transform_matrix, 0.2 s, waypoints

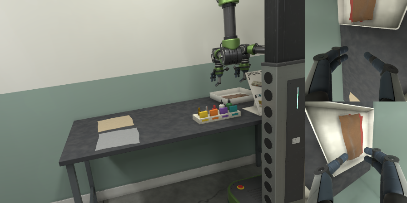R 453 -68 987, 59 0 -81, 81 1 59, 37, tips 0 -28 146, 12 27 147, -12 27 147. L 451 138 987, 59 0 -81, -81 0 -59, 38, tips 0 28 146, 12 -27 147, -12 -27 147. Base. Camera -1143 928 1331, 95 -17 -25, -21 -97 -12
right matrix: -0.008 0.808 0.589 0.453 1.000 0.007 0.004 -0.068 0.000 0.589 -0.808 0.987; gripper: 0.037; thumb: 0.000 -0.028 0.146; index: 0.012 0.027 0.147; middle: -0.012 0.027 0.147
left matrix: 0.000 -0.809 0.587 0.451 -1.000 -0.003 -0.003 0.138 0.004 -0.587 -0.809 0.987; gripper: 0.038; thumb: 0.000 0.028 0.146; index: 0.012 -0.027 0.147; middle: -0.012 -0.027 0.147
base: 0.000 0.000 0.000

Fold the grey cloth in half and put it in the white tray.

right matrix: -0.009 0.811 0.584 0.453 1.000 0.007 0.005 -0.070 0.000 0.584 -0.811 0.987; middle: -0.012 0.025 0.147
left matrix: 0.001 -0.812 0.583 0.452 -1.000 -0.003 -0.003 0.136 0.004 -0.583 -0.812 0.987; gripper: 0.037; index: 0.012 -0.026 0.147; middle: -0.012 -0.026 0.147
base: -0.002 0.007 0.000
